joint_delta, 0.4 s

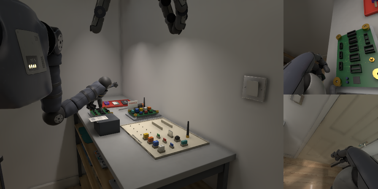R joints 118 73 -77 131 91 -95 58, 401 -270 453, 0 0 -100, 100 0 0, 96, tips 15 -12 123, 21 106 124, 4 106 125, -13 107 122, -28 104 102. L joints -7 8 48 114 -29 -114 80, 184 564 56, 0 0 -100, 77 -64 -1, 19, tips 17 -23 106, 17 -70 108, 7 -44 74, -10 -40 66, -22 -40 59. Torso joints 819. Base. Camera 390 -574 414, 6 97 -21, 100 -6 0

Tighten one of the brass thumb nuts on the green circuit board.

R499500500499500501499500 L505501499493495496506501t500500500i500500500m500500499r500500500l500500499 B500500500
